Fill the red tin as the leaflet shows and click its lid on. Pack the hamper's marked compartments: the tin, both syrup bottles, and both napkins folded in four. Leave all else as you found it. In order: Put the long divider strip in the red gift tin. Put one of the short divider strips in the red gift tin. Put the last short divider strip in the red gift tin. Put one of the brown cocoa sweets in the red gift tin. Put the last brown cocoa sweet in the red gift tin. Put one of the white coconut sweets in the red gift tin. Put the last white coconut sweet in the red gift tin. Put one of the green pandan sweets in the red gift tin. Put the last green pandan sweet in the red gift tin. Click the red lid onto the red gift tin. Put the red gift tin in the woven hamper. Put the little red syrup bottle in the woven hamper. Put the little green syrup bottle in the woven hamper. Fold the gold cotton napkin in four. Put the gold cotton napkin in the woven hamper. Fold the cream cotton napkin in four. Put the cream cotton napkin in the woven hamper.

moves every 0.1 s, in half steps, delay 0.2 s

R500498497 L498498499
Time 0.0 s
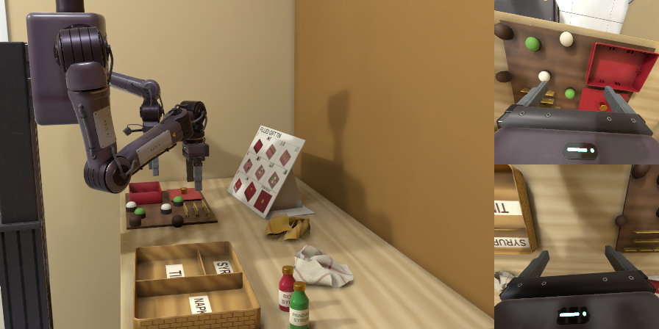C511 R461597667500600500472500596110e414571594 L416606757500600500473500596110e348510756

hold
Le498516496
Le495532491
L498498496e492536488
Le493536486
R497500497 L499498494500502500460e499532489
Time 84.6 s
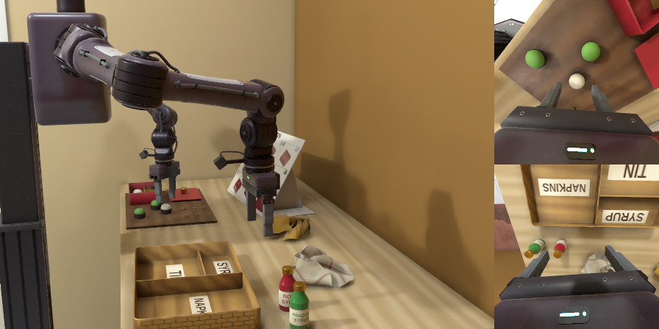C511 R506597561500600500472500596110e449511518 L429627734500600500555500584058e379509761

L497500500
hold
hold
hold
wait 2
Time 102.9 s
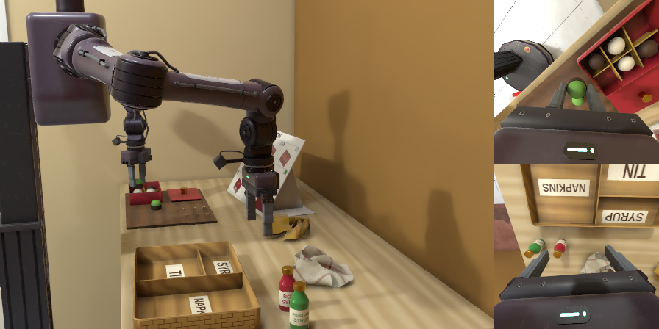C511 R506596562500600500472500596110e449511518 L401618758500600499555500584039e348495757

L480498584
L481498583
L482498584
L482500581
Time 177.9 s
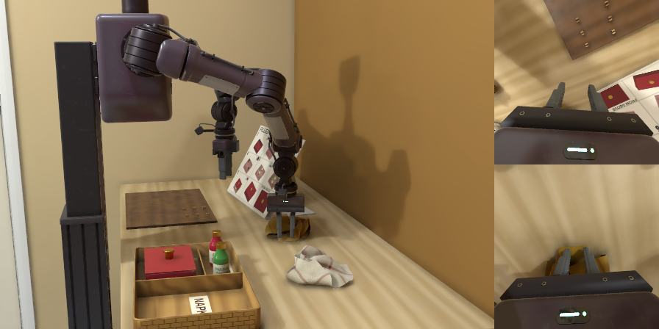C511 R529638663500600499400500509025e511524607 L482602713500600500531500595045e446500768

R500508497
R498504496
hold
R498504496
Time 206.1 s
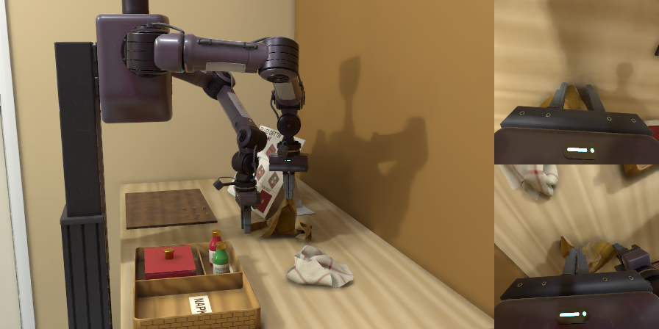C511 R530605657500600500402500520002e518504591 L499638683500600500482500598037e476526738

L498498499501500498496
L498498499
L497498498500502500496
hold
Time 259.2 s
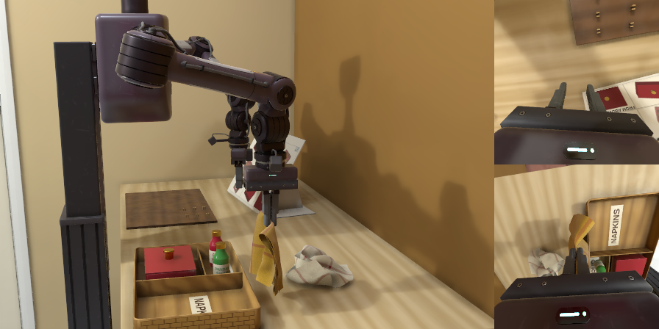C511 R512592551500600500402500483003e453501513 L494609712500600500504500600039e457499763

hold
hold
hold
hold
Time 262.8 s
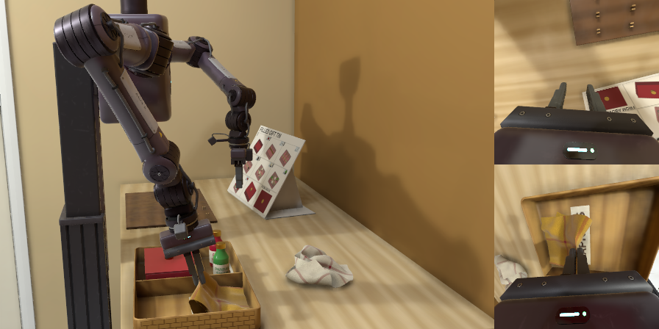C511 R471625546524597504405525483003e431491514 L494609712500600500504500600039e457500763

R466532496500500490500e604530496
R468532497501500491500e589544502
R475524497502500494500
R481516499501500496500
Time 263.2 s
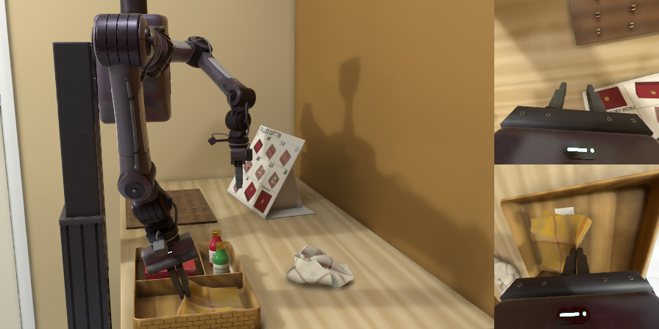C511 R464631544530595505406530483003e446494513 L494609712500600500504500600039e457500763

R487508501
R494502501
hold
hold
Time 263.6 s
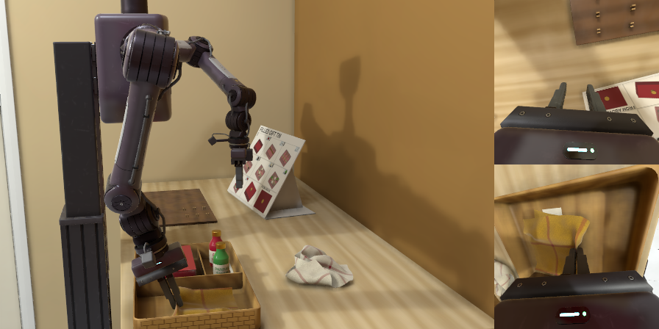C511 R460635544533594506407534483003e456501514 L494609712500600500504500600039e457499763

hold
hold
R502500501
hold
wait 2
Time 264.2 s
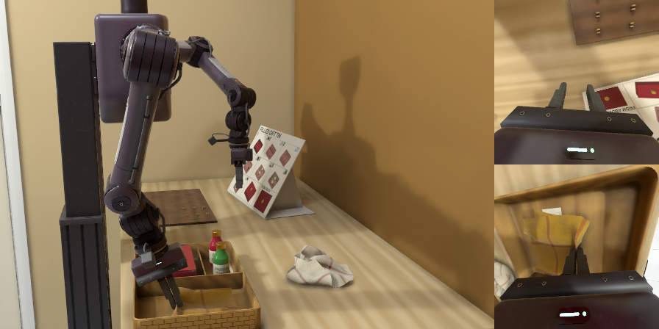C511 R461635544533594506407534483003e456501514 L494609712500600500504500600039e457499763

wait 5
R490498500
R482498497
R478500496
R478500496
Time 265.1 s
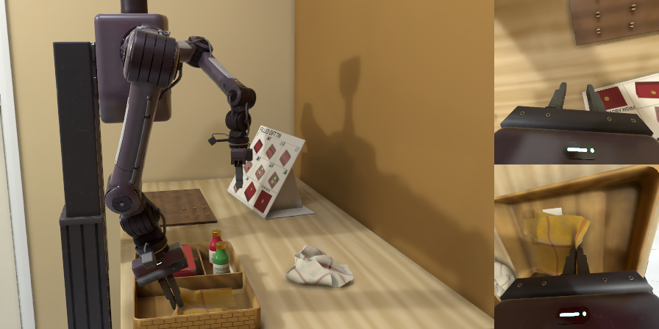C511 R460635544533594506407533483003e456501514 L494609712500600500504500600039e457499763

R480498498
R482498497
R488500499
R494500501
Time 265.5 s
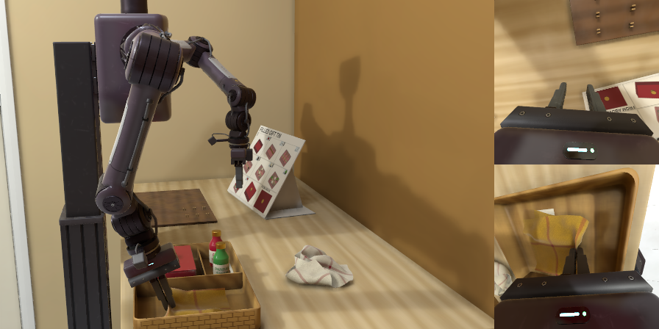C511 R456635543533594506407534483003e457503514 L494609712500600500504500600039e457499763

hold
hold
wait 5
R497498500501500498510
R497498500501500498507
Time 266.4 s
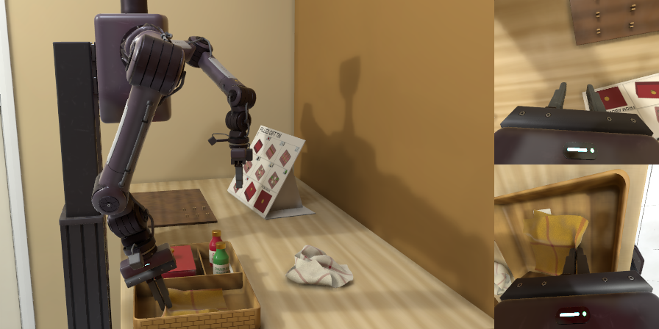C511 R455635543533594506407534483003e458504514 L494609712500600500504500600039e457499763

hold
hold
hold
hold
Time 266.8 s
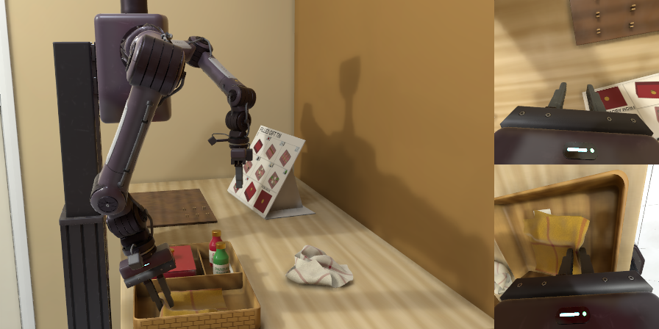C511 R455635543534594506407534483013e458504514 L494609712500600500504500600039e457499763

R499500502500500500509
R497500500499500502500
R493500500498500503511
R488498499498500506500
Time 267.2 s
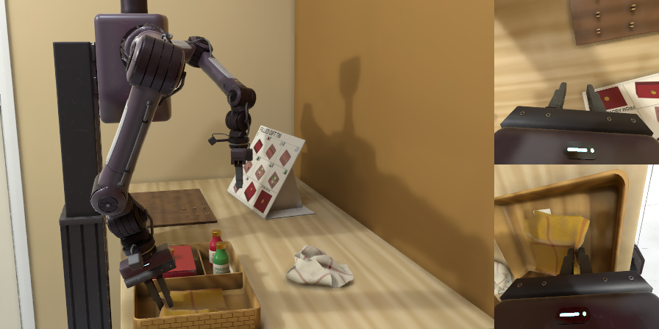C511 R455635543533594506407534483010e458504514 L494609712500600500504500600039e457499763

R488498499499500509500
R487498498497500510500
R486498500496500512500
R486496500498500513500
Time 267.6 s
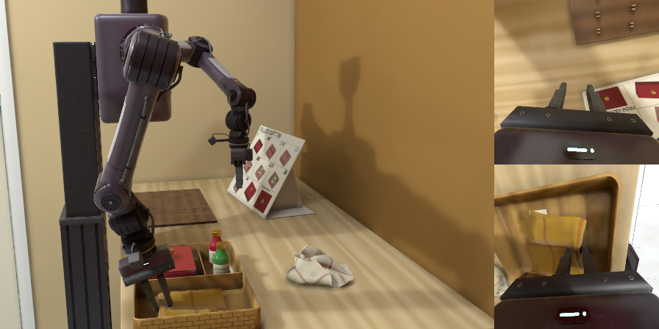C511 R453635542528596505406529483021e456502514 L494609712500600500504500600039e457499763

R487492498498500513500
R490484500498500513500
R494474501498500513500
R499460502498500513500e495448504
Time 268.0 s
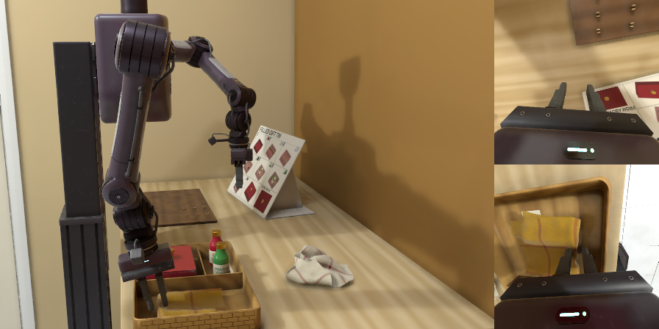C511 R450634542517598503403518482021e451495513 L494609712500600500504500600039e457499763

R504450501498500513514e493440507
R509448504498502513500
R521454505499506509500
R527452507499508509500
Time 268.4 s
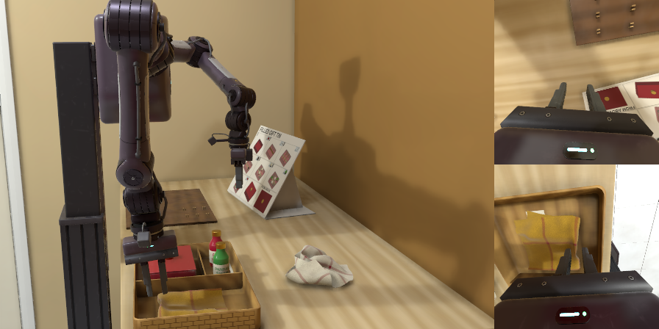C511 R451624542508600501402508483025e447483514 L494609712500600500504500600039e457500763

R536440511499512512509
R547440517499520509500
R555448520499528504500
R560454523500532503500
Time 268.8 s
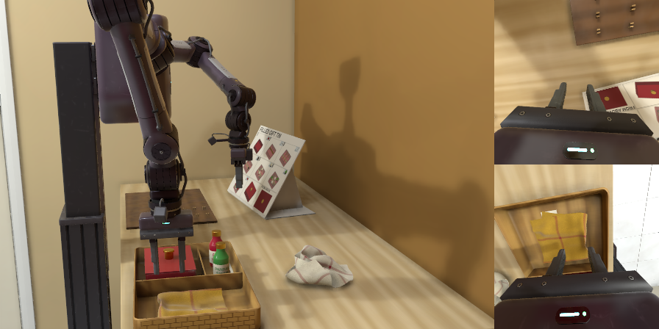C511 R458614544501600500400501490044e442475516 L494609712500600500504500600039e457500763

R561458524500534500500
R551466522500528500500
R536476516500520500500
R517486510500510500500
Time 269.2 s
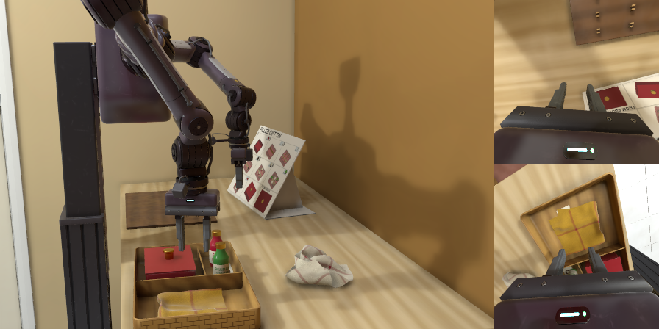C511 R473603549500600500401500516044e439474517 L494609712500600500504500600039e457500763

hold
hold
hold
hold
hold
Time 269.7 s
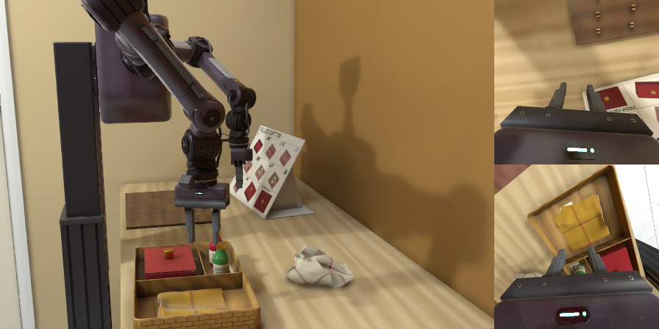C511 R475601550500600500402500521044e439475516 L494609712500600500504500600039e457500763

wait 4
R519500511500510500500
R543500523500518500500
R566498535500526500500
R580498543500534500500
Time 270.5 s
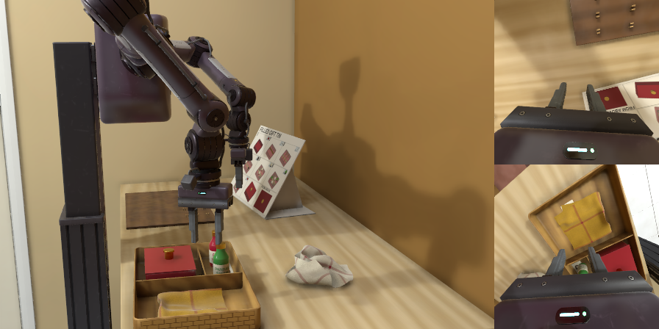C511 R478602552500600500403500525044e440476516 L494609712500600500504500600039e457500763

R588500548500538500500
R588500548498538499500
R588498548498536499500
R586498549500536500500
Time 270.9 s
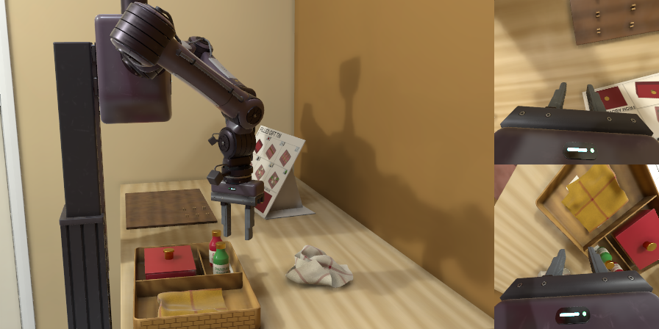C511 R496602561499600500413499549044e453490514 L494609712500600500504500600039e457500763

R586500549500538500500
R586506552500538500500e581558538
R585512556498536499500
R586516559498536499500
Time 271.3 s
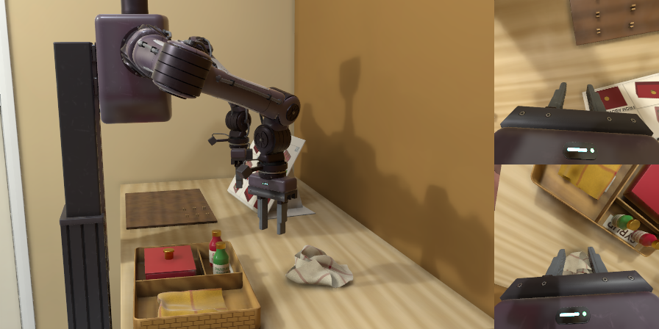C511 R518602573499600500433499574044e473509520 L494609712500600500504500600039e457499763

R583522562501536498500e581534563
R582524561501536498500e580514567
R582524561498536499500e579510576
R580526560498536499500e573514584
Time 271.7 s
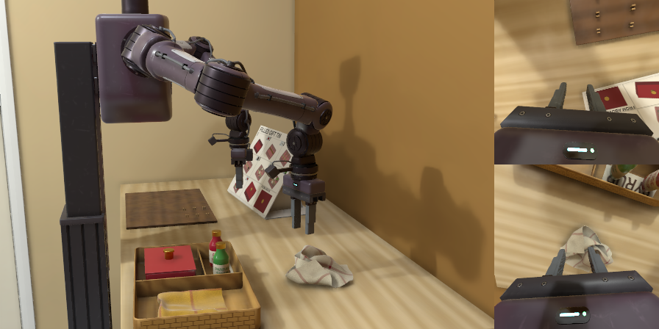C511 R535606584499600501452499588044e487516530 L494609712500600500504500600039e457500763

R579528559500536497500e562518586
R574532555501536498500
R564548551501528498500
R555562544500520497500
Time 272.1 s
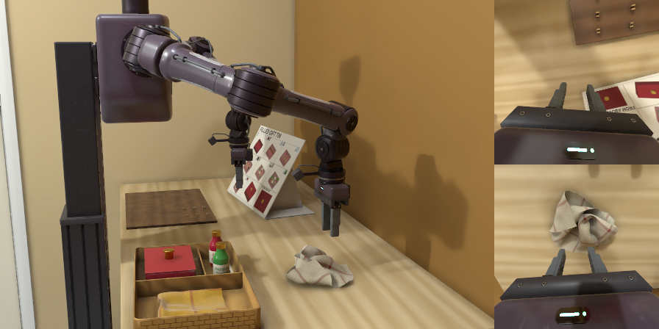C511 R556614599499600500482500598044e505520551 L494609712500600500504500600039e457499763

R540560531498514499500
R526546519500508500500
R510526507501504498500
hold
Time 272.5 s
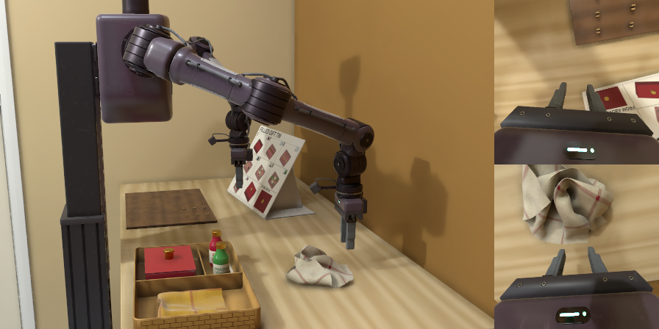C511 R565625606499600500493500600044e509525566 L494609713500600500504500600039e457499763

hold
hold
hold
hold
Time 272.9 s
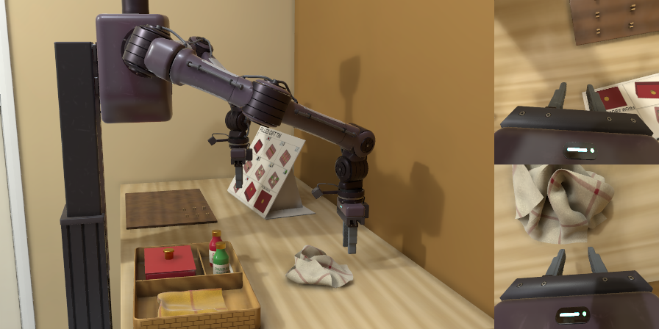C511 R566627606500600500494500600044e510527569 L494609712500600500504500600039e457499763

hold
R497498500
hold
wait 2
R497506500
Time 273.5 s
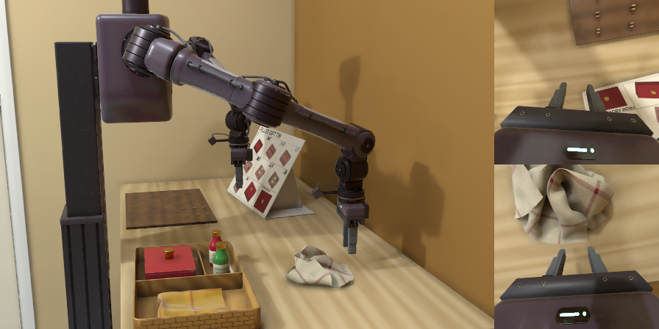C511 R566627606500600500494500600044e510527569 L494609712500600500504500600039e457499763

R497516500
R496528499
R496534499
R497538498
R496536499
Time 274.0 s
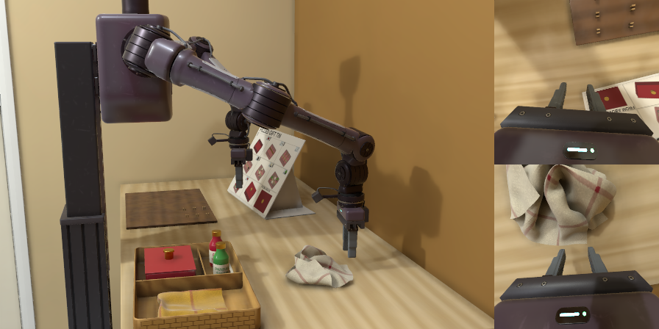C511 R566631607500600500494500600044e509529571 L494609712500600500504500600039e457499763

R497528500
R496520499
hold
R497502498
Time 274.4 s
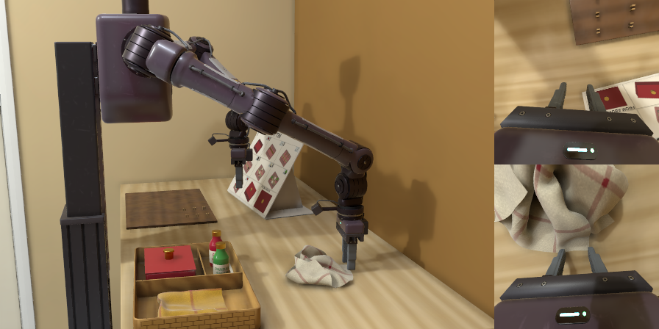C511 R566639607500600500494500600044e509532577 L494609712500600500504500600039e457499763

hold
hold
R498502496500500500496
R497502493
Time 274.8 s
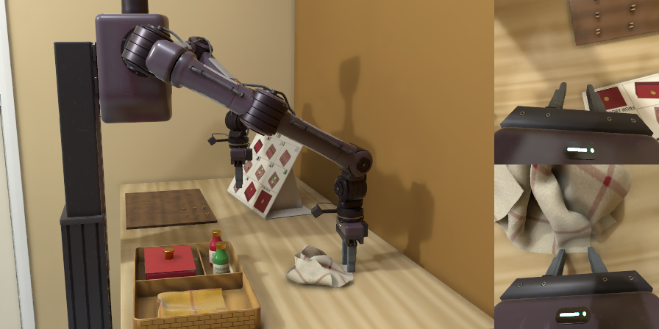C511 R566640607500600500494500600044e509533578 L494609713500600500504500600039e457499763

R497502490
R497502490
R497502490500500500496
R497502488
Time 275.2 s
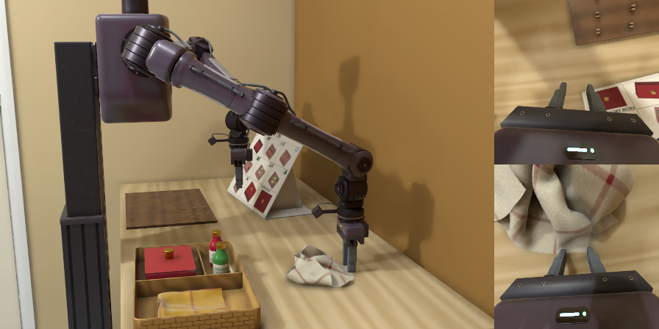C511 R566640606500600500494500600040e509533577 L494609713500600500504500600039e457500763

R495502489500500500496
R495502489
R495502489500500500496
R495502489
